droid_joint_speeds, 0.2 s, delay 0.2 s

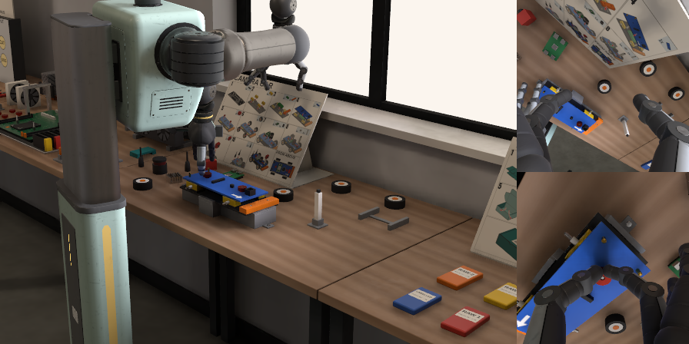R joints 88 -21 -106 102 -73 -7 150, 256 172 876, 0 5 -100, 47 88 4, 0, tips 0 -9 141, 23 91 138, 0 7 143, -23 89 140. L joints 127 33 -122 104 -72 26 -60, 530 199 1082, 1 -1 -100, 81 -59 1, 76, tips 0 47 144, 23 -103 129, 0 -46 146, -23 -103 129. Torso joints 762. Base. Camera -624 -1819 1623, 44 83 -33, 88 -47 0

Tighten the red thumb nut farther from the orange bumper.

[0.04, 0.01, 0.03, 0.03, -0.05, 0.02, 0.05, 0.68, 0.000, 0.003, 0.002, 0.000, 0.000, 0.000, 0.000, -0.009, 0.003, 0.000, 0.006, -0.006, 0.01, 0.02, 0.00, 0.02, 0.00, -0.01, 0.00, 0.40, 0.000, 0.000, 0.000, 0.000, 0.000, 0.000, 0.000, 0.000, 0.000, 0.000, 0.000, 0.000, 0.000, 0.001, -0.001, 0.00]
